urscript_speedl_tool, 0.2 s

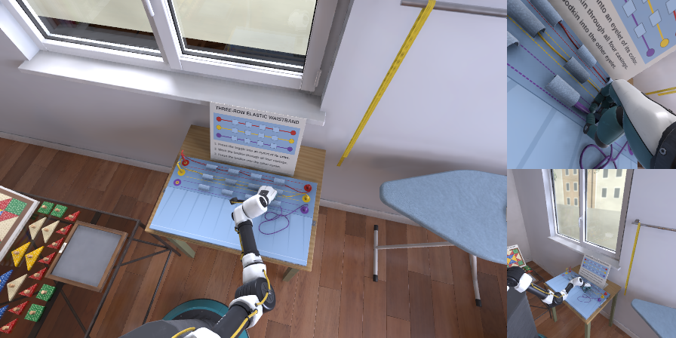R 52 1120 448, 21 98 -5, 23 0 97, 0, tips 18 36 107, 19 52 108, 7 43 74, -10 40 66, -22 39 59. Base. Camera 1118, -1 88 48, 100 1 0

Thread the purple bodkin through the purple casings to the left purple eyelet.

speedl(in_tool([0.104, 0.001, -0.025, 0.00, 0.05, 0.00]), a=5)
rq_move(255)
set_thumb([0.002, 0.022, -0.014])
set_index([0.004, -0.019, -0.012])
set_middle([0.000, 0.000, -0.016])
set_ring([0.000, 0.000, -0.013])
set_little([0.004, 0.002, -0.010])
set_base([0.000, 0.000, 0.00])
